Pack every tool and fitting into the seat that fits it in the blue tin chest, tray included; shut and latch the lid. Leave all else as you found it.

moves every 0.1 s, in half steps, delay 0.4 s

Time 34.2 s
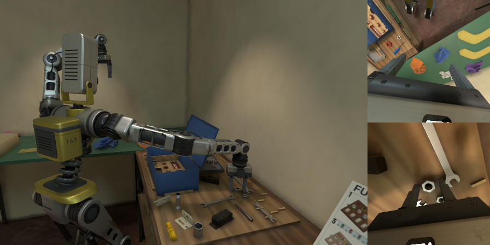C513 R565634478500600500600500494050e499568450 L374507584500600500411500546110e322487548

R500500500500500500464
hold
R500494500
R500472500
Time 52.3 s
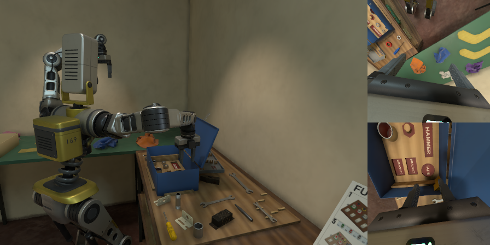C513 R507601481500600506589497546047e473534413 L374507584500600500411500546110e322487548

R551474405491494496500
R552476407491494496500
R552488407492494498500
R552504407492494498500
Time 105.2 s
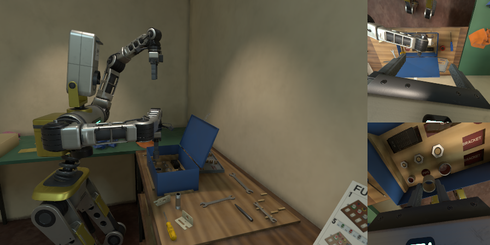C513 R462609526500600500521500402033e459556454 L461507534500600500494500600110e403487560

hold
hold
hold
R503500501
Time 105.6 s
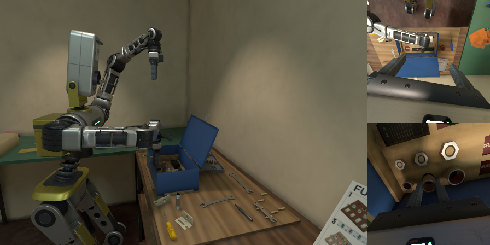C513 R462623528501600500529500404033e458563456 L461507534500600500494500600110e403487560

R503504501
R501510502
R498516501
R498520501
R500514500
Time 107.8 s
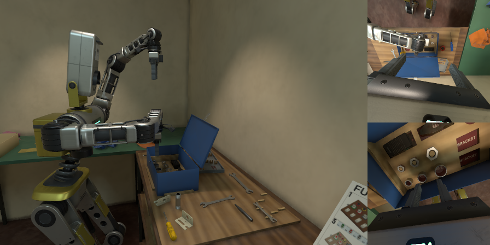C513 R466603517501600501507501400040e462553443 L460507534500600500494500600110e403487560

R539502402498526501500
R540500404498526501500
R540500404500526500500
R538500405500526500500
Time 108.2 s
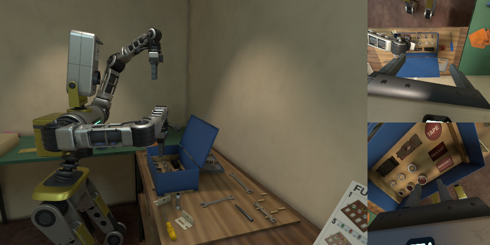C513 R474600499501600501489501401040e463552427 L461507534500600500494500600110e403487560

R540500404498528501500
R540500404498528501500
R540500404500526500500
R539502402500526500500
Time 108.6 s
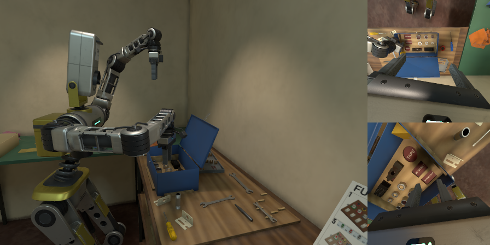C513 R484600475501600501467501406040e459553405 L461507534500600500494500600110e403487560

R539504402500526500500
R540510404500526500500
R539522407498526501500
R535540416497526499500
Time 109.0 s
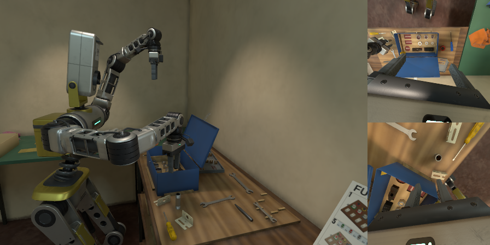C513 R491600456500600500451500413040e455553394 L461507534500600500494500600110e403487560

R529562430499526498500
R519572451500524500500
R510570477500518500500
R505552493499510498500
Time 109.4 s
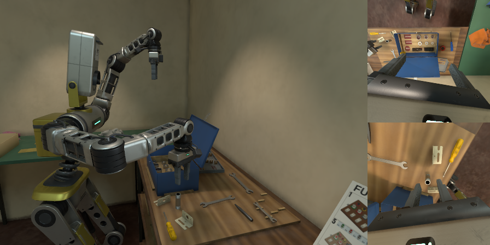C513 R501604432500600500432500427040e448556383 L460507534500600500494500600110e403487560

hold
R500504500
R498498501500500500500
hold
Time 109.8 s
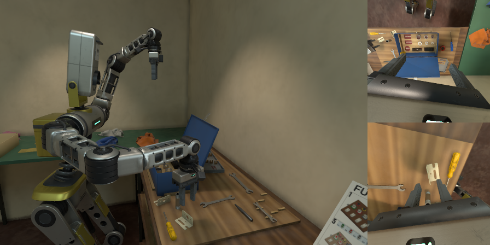C513 R504618424500600500421500438040e446562381 L461507534500600500494500600110e403487560

R500508500500500500482
R500524500
R500536500
R501538502
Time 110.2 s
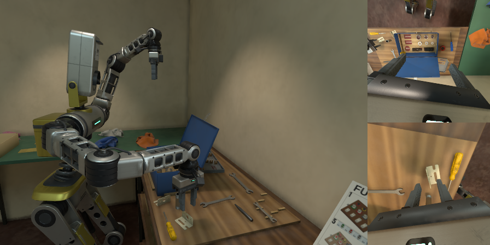C513 R504620424500600500421500439040e446562381 L461507534500600500494500600110e403487560

R500534500
R500526500
R500516500
R500506500
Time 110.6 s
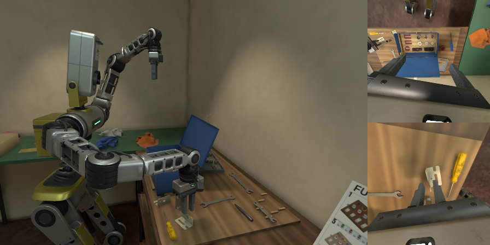C513 R504625424500600500421500439022e446564381 L461507534500600500494500600110e403487560

hold
hold
R500500500500500500478
hold
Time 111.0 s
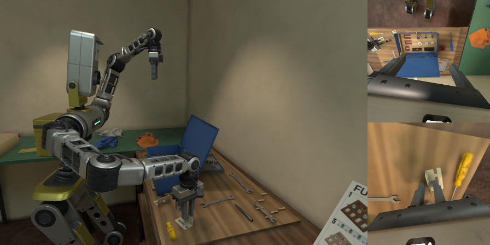C513 R504630424500600500421500439022e446566382 L461507534500600500494500600110e403487560

hold
hold
R500486500
R500460500
R501430502500502500500
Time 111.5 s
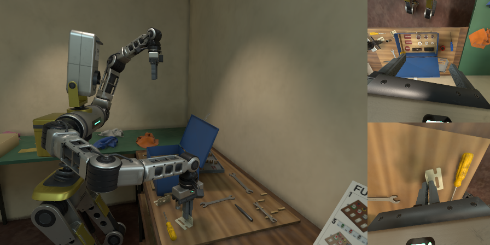C513 R504630424500600500421500439002e446566382 L461507534500600500494500600110e403487560

R500410504500504500500
R498402513500508500500
R493402526501510502500
R489412549501510502500
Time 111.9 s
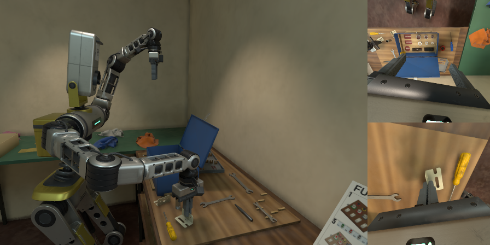C513 R504626424500600500421500439002e446565382 L461507534500600500494500600110e403487560

R488426567498510501500
R485446583498510501500e531472545
R482466593500510500500e531478549
R480482599500512500500e529486555 Le501504497
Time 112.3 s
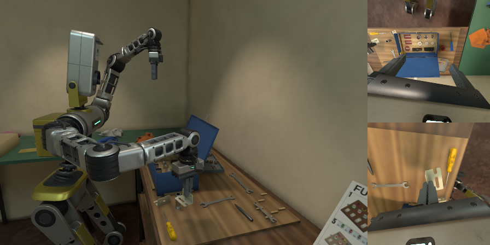C513 R504606427500600501418501443002e447557382 L461507534500600500494500600110e403487560

R479494602500512500500e530492561
R479500602500510500500
R480504603502510499500
R481518601503510501500
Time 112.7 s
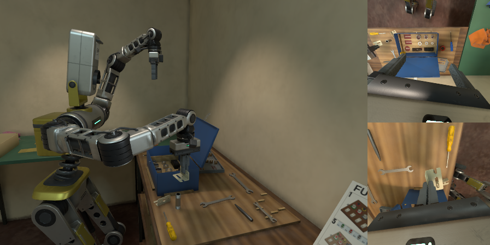C513 R500593447500600500413500451002e455550394 L460507534500600500494500600110e403486561

R481532596501510502500
R483550584500512500500
R486570568500510500500
R489588549502510499500
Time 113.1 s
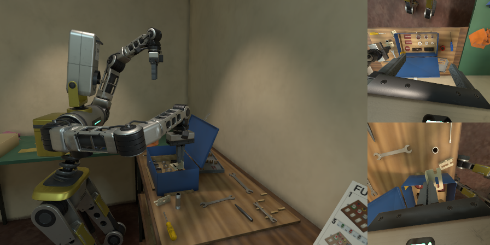C513 R496593467500600500410500457002e460550406 L461507534500600500494500600110e403486560

R494596528502510499500
R496588514500508500500
R498572505
R500548500
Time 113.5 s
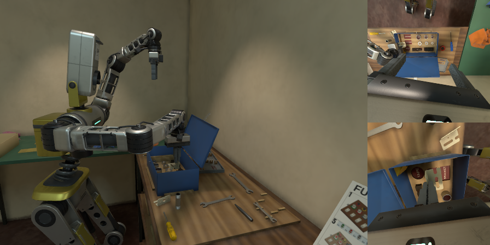C513 R492604486499600500406499465002e463555420 L460507534500600500494500600110e403486560

R500520500
hold
R500498500
hold
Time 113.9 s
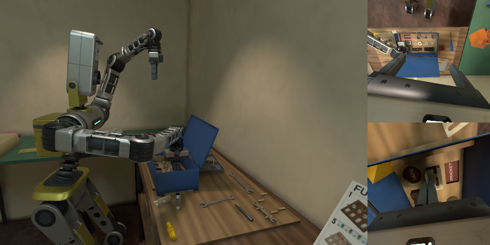C513 R491623490499600500404499471002e463564424 L461507534500600500494500600110e403486560

R499500498502500499500
hold
R499504498
R500508500501502502500
R502514499
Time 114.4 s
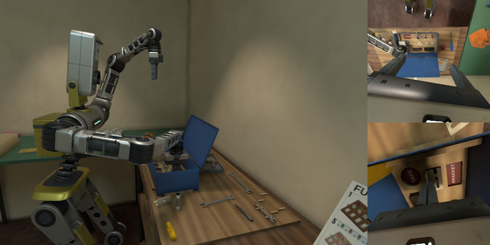C513 R491625490500600500404500470002e462566423 L461507534500600500494500600110e403486560

R500518500500500500500
R500516500
R500508500
hold
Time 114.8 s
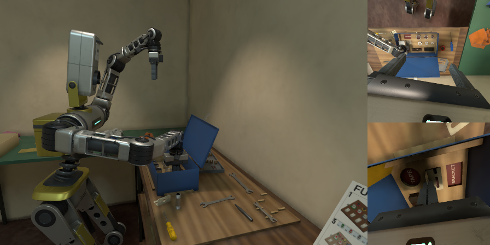C513 R491627490499600501404500471002e462567423 L461507534500600500494500600110e403486560

hold
R500500500500500500540
R500500500500500500540
R500500500500500500540
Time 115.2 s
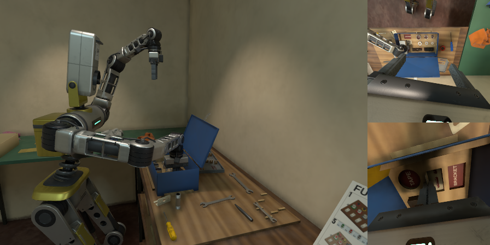C513 R491629489500600501404500471002e462568423 L461507534500600500494500600110e403486560

R500500500500500500540
R500500500500500500532
hold
R500486500
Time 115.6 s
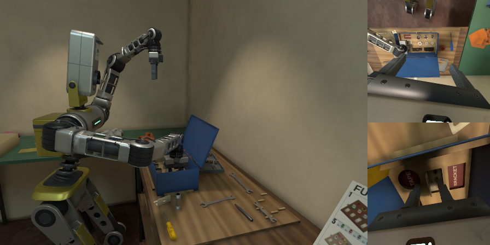C513 R491629489500600501404500471042e462568423 L461507534500600500494500600110e403486560

R500458500500496500500
R499430494500492500500
R496410484500488500500
R492406468500486500500
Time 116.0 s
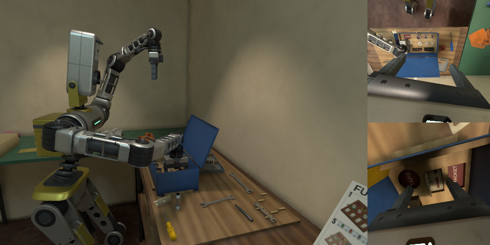C513 R491629489500600501404500471084e462568423 L461507534500600500494500600110e403486560

R485412449500484500500
R478434428498484501500
R473460410498484501500
R473490401498484501500
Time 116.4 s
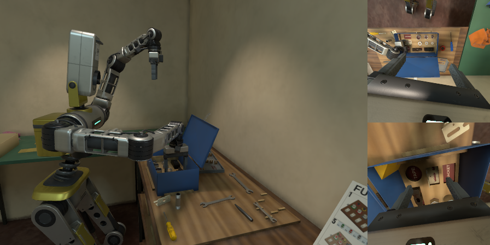C513 R491613487500600501407501464084e463561421 L461507534500600500494500600110e403486560

R473516401500484500500
R474542412499484503500
R479568430499484503500
R487582455498486501500
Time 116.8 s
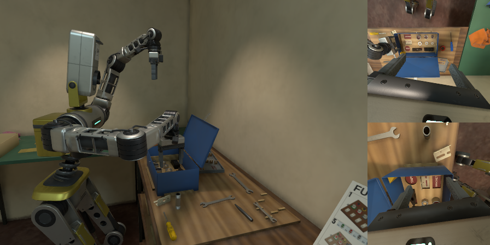C513 R486600470501600501412501453084e460554406 L461507534500600500494500600110e403486560

R495576478500490500500
R498554492500494500500
R499524498
hold
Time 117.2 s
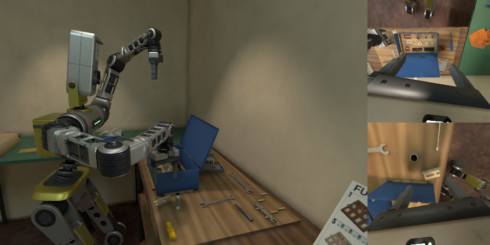C513 R480614452500600500419500442084e450561386 L460507534500600500494500600110e403486560

hold
R500516500
R500532500
R500540500
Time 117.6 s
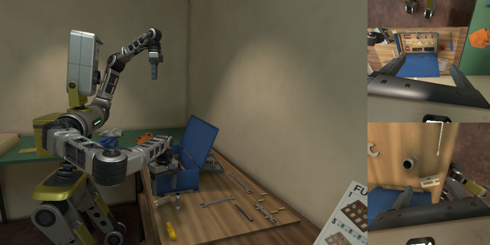C513 R480621451500600500420500439084e449564386 L461507534500600500494500600110e403486560

R501536502e502506504
R501530502e502506504
R500520500
hold
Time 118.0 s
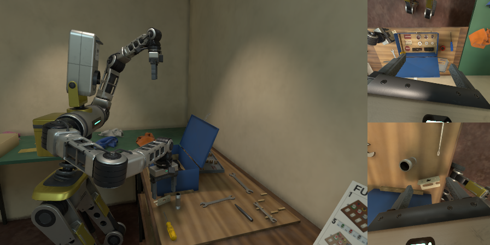C513 R480625451500600500420500440084e449565386 L461507534500600500494500600110e403486560

R500502500
hold
hold
R500500500500500500460
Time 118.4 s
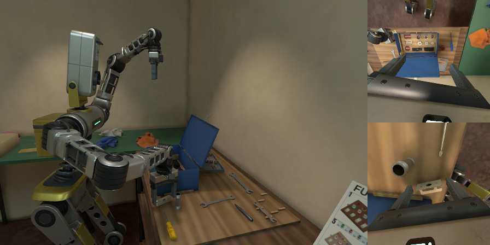C513 R480631451500600500420500440084e449567386 L461507534500600500494500600110e403487560

R500500500500500500460
R500500500500500500460
R500500500500500500490
R500496500500500500490
R500472500500500500490
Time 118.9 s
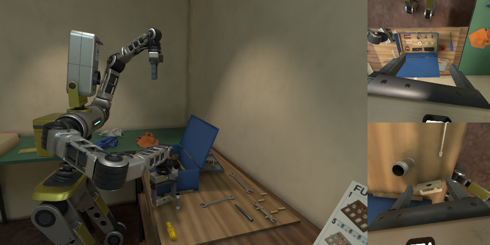C513 R480631451500600500420500440067e449568386 L461507534500600500494500600110e403487560

R500444500
R500420500
R500404500
R500398500500498500500
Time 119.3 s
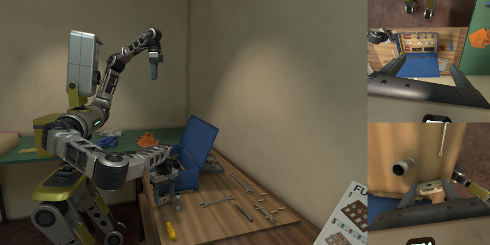C513 R480629451500600500420500440063e449567386 L461507534500600500494500600110e403487560

R500404500500494500500
R498424505498482501500
R499446512498468501500
R499460523500464500500
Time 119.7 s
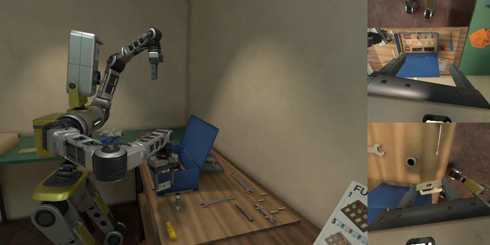C513 R480609451501600500421501439063e450558385 L461507534500600500494500600110e403487560

R500468534501464502500
R498480544500464500500
R498490547500464500500
R498496548500464500500
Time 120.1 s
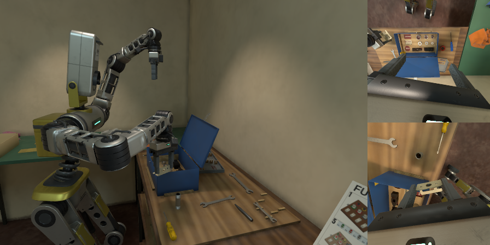C513 R480596453500600500432500427063e451553387 L461507534500600500494500600110e403487560

R498500548502464499500
R497500549502464499500e516494539
R497500549500464500500e515490542
R497500549500464500500
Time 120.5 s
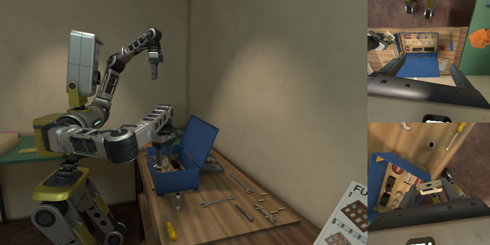C513 R480592462500600500455500411063e455551395 L461507534500600500494500600110e403487560

R497504549500464500500
R498510547500464500500
R497518542502464499500
R500530534502464499500
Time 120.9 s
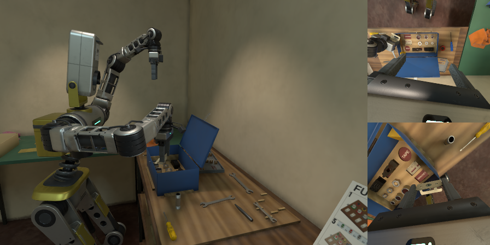C513 R479592475500600500485500401063e460550406 L461507534500600500494500600110e403487560

R499542523500464500500
R499558514500472500500
R498572505500480500500
R500586500
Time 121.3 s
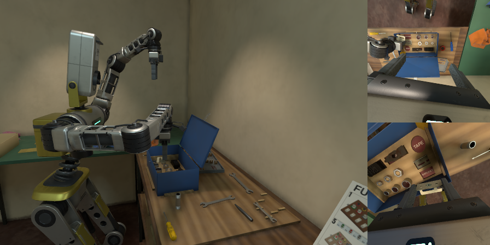C513 R478595483500600500510500400063e462551413 L461507534500600500494500600110e403487560

R502594499502496499500
R500584500
R500562500
R500532500
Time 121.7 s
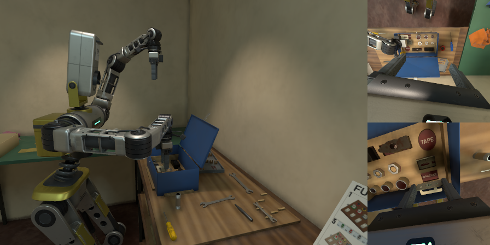C513 R478609486500600500529500404063e462557416 L461507534500600500494500600110e403487560

hold
hold
hold
hold
